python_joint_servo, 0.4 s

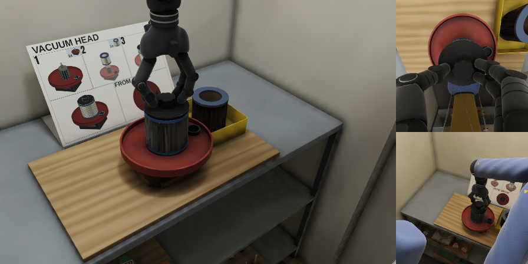R joints 133 11 -135 104 -47 34 -84, 744 -8 237, -1 0 -100, -12 -99 0, 47, tips 0 -36 176, 15 34 178, -15 35 178. Torso joints 616. Base. Camera 116 386 679, 63 -50 -59, -59 -80 5
arm.servo_j([2.323, 0.184, -2.354, 1.811, -0.817, 0.589, -1.471])
arm.gripper.move(0.047)
arm.move_thumb(0.000, -0.036, 0.176)
arm.move_index(0.015, 0.034, 0.178)
arm.move_middle(-0.015, 0.035, 0.178)
torso.move(0.616)
base.move(0.000, 0.000, 0.000)

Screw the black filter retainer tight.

arm.servo_j([2.389, 0.125, -2.464, 1.831, -0.660, 0.618, -2.227])
arm.move_middle(-0.015, 0.034, 0.178)
torso.move(0.617)
